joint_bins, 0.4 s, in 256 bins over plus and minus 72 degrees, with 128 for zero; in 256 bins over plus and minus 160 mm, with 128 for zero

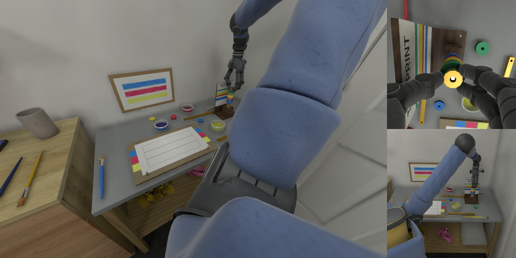R joints 13 145 -59 99 -44 47 -66, 248 -939 207, 1 1 -100, -85 52 0, 19, tips 0 -22 176, 15 20 178, -15 19 178. Torso joints 455. Base. Head -63 37. Camera 91 -85 504, 36 -71 -61, -89 -46 0

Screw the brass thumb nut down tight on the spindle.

139 121 135 125 107 122 201 6 128 131 127 128 126 127 128 127 128 128 128 128 128 128 128
